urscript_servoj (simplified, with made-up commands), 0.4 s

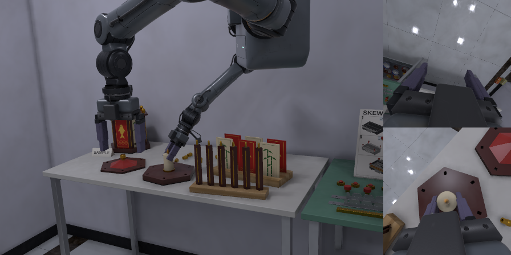R joints -26 60 -14 95 -18 -9 49, 370 -438 93, 55 20 -81, 34 -94 0, 43. L joints 115 55 -128 112 -69 7 -147, 440 330 361, 0 0 -100, 94 -34 0, 94. Torso joints 626. Base. Camera 269 1317 628, -1 -97 -23, -100 2 -5
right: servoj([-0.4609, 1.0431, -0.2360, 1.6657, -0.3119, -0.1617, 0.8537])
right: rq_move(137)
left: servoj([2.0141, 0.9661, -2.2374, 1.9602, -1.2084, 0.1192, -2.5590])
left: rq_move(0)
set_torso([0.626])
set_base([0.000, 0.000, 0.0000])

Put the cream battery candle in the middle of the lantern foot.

right: servoj([-0.4458, 1.0293, -0.2471, 1.6462, -0.3116, -0.1549, 0.8403])
right: rq_move(59)
